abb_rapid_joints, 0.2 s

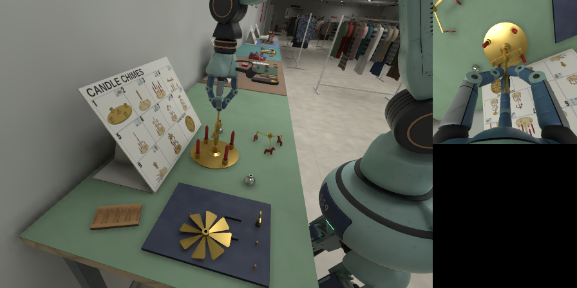R joints 26 14 104 4 55 -49, 405 -193 186, -1 0 -100, 93 36 0, 9, tips 0 -10 146, 12 6 147, -11 8 146. Torso joints 282. Base. Camera 440 390 423, -5 -84 -55, -100 1 8
MoveAbsJ [25.6,13.9,104.5,4.0,55.3,-48.7], vmax, fine, tool0;
g_MoveTo 8.6;
Set_thumb [0.0,-9.8,146.2];
Set_index [12.2,6.4,146.5];
Set_middle [-10.9,7.7,146.0];
Set_torso [281.9];
Set_base [0.0,0.0,0.0];

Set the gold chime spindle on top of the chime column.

MoveAbsJ [26.1,13.9,104.5,4.9,55.3,-20.0], vmax, fine, tool0;
g_MoveTo 0.0;
Set_thumb [0.0,-2.3,142.9];
Set_index [-1.9,2.7,139.4];
Set_middle [-0.4,1.0,140.0];
Set_base [-0.1,-0.1,0.0];
